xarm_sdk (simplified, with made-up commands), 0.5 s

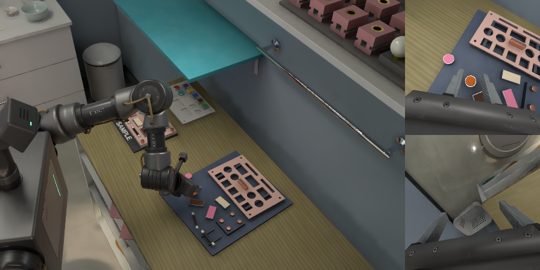R 416 -451 257, 0 0 -100, 0 100 0, 110. L 538 218 53, 50 44 -75, 66 -75 0, 38. Base. Camera 421 -803 1289, 10 71 -69, 99 -14 0
right.set_servo_cartesian([416.4, -451.1, 256.9, 180.0, 0.0, 180.0])
right.set_gripper_position(850)
left.set_servo_cartesian([538.1, 218.3, 53.5, 179.9, -41.5, 41.3])
left.set_gripper_position(293)
base.move(0.0, 0.0, 0.0)

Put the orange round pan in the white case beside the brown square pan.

right.set_servo_cartesian([416.5, -451.0, 256.9, 180.0, 0.0, 180.0])
left.set_servo_cartesian([538.2, 216.9, 31.7, 179.9, -41.5, 41.3])
